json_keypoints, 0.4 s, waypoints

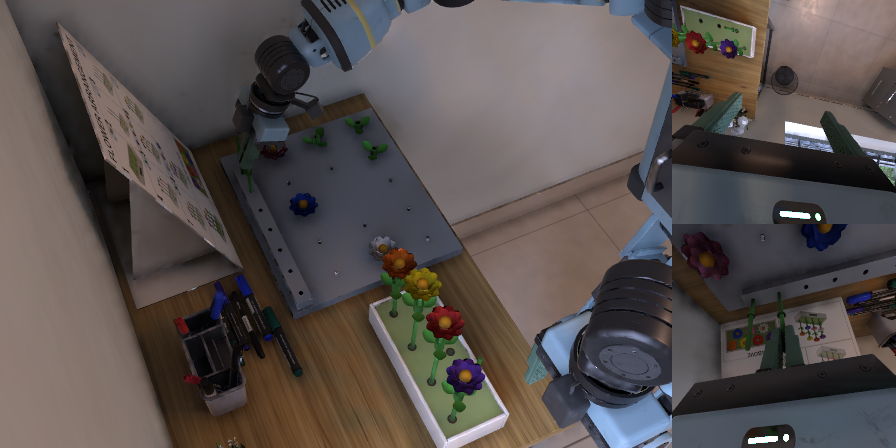R 597 -512 134, 39 0 -92, 1 100 0, 6. L 501 208 466, 0 0 -100, 0 100 0, 110. Base. Camera 812 362 1178, -24 -53 -81, -91 41 -1
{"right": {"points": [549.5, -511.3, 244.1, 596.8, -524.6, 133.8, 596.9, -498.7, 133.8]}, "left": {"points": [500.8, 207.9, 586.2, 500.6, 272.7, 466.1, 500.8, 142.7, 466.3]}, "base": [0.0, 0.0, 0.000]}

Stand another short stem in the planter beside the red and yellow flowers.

{"right": {"points": [535.0, -487.3, 307.3, 582.1, -497.7, 196.9, 582.2, -477.7, 196.9]}, "left": {"points": [500.6, 207.9, 586.2, 500.4, 272.7, 466.1, 500.6, 142.7, 466.4]}, "base": [-0.2, -0.2, 0.000]}
